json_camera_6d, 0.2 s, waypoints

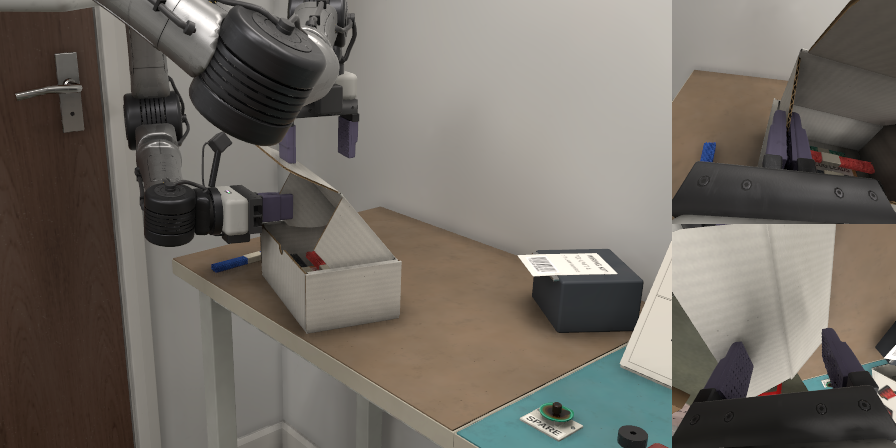R -25 -102 1085, -1 95 32, 92 -12 38, 76. L -80 -27 1204, 91 -8 40, 41 25 -88, 2. Base. Camera 480, 0 -95 -32
{"right": {"position": [-0.025, -0.102, 1.085], "rotation": [-0.402, -0.299, 0.866, 0.916, -0.118, 0.384], "gripper": 0.076}, "left": {"position": [-0.080, -0.027, 1.204], "rotation": [0.028, -0.966, -0.257, 0.408, 0.246, -0.879], "gripper": 0.002}, "base": [0.000, 0.000, 0.000]}

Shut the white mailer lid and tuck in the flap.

{"right": {"position": [-0.027, -0.073, 1.094], "rotation": [-0.400, -0.296, 0.867, 0.917, -0.122, 0.381], "gripper": 0.076}, "left": {"position": [-0.079, -0.025, 1.206], "rotation": [0.062, -0.970, -0.236, 0.405, 0.241, -0.882], "gripper": 0.000}, "base": [0.000, 0.000, 0.000]}
